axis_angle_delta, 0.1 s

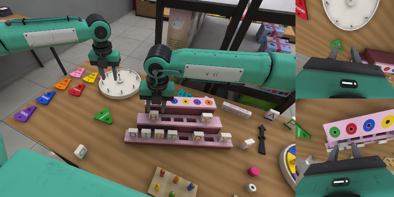R 461 102 959, 0 -1 -100, 24 -97 1, 42. L 549 338 985, 0 1 -100, 25 -97 -1, 42. Base. Camera 131 27 1390, 64 21 -74, 31 -95 0

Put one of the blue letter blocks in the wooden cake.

right position: 1.5 -3.2 1.9; rotation: -0.01 0.04 -1.00 2.1
left position: 0.0 -0.1 0.0; rotation: 0.98 0.20 -0.01 0.1
base: 0.0 0.0 0.0
